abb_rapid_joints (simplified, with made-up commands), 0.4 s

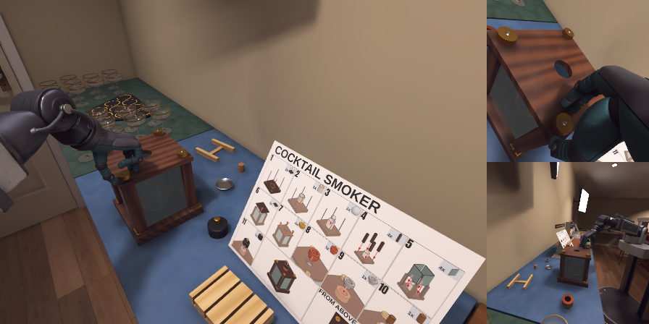R joints -25 98 24 -9 -62 16, 605 252 1078, 0 0 -100, 98 19 0, 42, tips 15 19 122, 24 76 123, 7 76 123, -9 31 78, -18 32 70. Torso joints 706. Base. Camera 366 -294 1457, 65 52 -56, 61 -79 -2
MoveAbsJ [-25.4,98.3,23.8,-9.3,-62.5,15.9], v10, fine, tool0;
g_MoveTo 42.0;
Set_thumb [14.7,19.1,121.8];
Set_index [24.0,76.0,123.1];
Set_middle [6.7,76.3,123.2];
Set_ring [-8.7,31.0,78.4];
Set_little [-17.9,31.9,69.7];
Set_torso [706.1];
Set_base [0.0,0.0,0.0];

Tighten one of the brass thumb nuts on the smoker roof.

MoveAbsJ [-24.7,98.3,22.8,-7.0,-61.9,11.8], v30, fine, tool0;
g_MoveTo 31.7;
Set_thumb [15.3,23.7,121.3];
Set_index [23.5,71.4,123.1];
Set_middle [6.2,72.3,122.7];
Set_ring [-8.9,30.7,78.0];
Set_little [-17.7,32.2,70.4];
Set_base [-0.1,-0.1,0.0];
